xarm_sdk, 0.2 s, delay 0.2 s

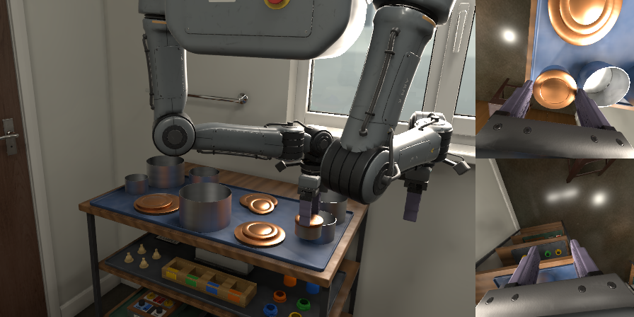R 308 -276 189, -1 0 -100, -100 1 1, 55. L 285 -30 125, 0 -1 -100, 100 2 0, 75. Base. Camera -666 -299 576, 85 44 -29, 47 -88 3
right.set_servo_cartesian([308.1, -275.9, 188.6, 179.7, -0.1, -90.4])
right.set_gripper_position(500)
left.set_servo_cartesian([285.2, -29.7, 125.0, 179.9, 0.6, 91.4])
left.set_gripper_position(681)
base.move(0.0, 0.0, 0.0)

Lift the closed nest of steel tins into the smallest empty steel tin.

right.set_servo_cartesian([307.8, -275.7, 188.4, 179.7, -0.1, -90.4])
left.set_servo_cartesian([284.0, 48.6, 170.1, 180.0, 0.3, 94.7])
left.set_gripper_position(643)
